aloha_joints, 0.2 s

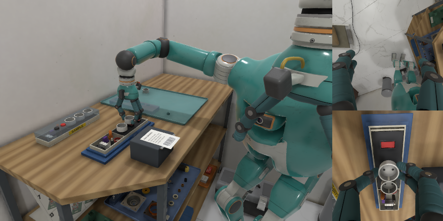R joints 104 92 -71 106 100 -87 -83, 496 -352 67, 0 0 -100, -53 85 0, 33, tips 0 -25 145, 12 25 146, -12 25 147. L joints 156 75 -102 83 -59 103 -51, 522 263 288, 0 0 -100, 0 -100 0, 126, tips 0 75 145, 12 -74 147, -12 -74 147. Torso joints 355. Base. Camera 783 371 462, -49 -76 -42, -85 53 3
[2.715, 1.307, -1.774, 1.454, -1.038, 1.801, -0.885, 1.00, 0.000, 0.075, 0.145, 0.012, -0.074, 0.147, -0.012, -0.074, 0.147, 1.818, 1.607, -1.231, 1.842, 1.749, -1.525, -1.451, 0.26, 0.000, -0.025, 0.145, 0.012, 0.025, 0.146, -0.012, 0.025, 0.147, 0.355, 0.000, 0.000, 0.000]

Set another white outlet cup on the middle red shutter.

[2.715, 1.307, -1.774, 1.454, -1.038, 1.801, -0.884, 1.00, 0.000, 0.075, 0.145, 0.012, -0.074, 0.147, -0.012, -0.074, 0.147, 1.807, 1.606, -1.234, 1.845, 1.741, -1.513, -1.450, 0.14, 0.000, -0.013, 0.141, 0.012, 0.015, 0.144, -0.012, 0.014, 0.144, 0.355, 0.000, 0.000, 0.000]
